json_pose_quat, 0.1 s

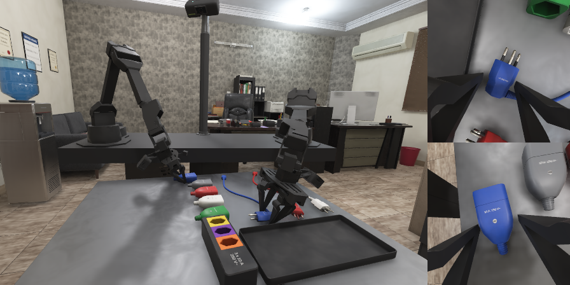R 289 -115 15, -9 42 -90, 98 21 0, 57. L 553 117 15, -6 -23 -97, -99 -13 9, 47. Camera 994 -90 296, -97 13 -20, 12 99 3
{"right": {"position": [0.289, -0.115, 0.015], "rotation": [0.170, -0.612, -0.760, -0.139], "gripper": 0.057}, "left": {"position": [0.553, 0.117, 0.015], "rotation": [0.105, 0.749, -0.652, 0.054], "gripper": 0.047}}

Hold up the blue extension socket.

{"right": {"rotation": [0.171, -0.612, -0.759, -0.139]}}
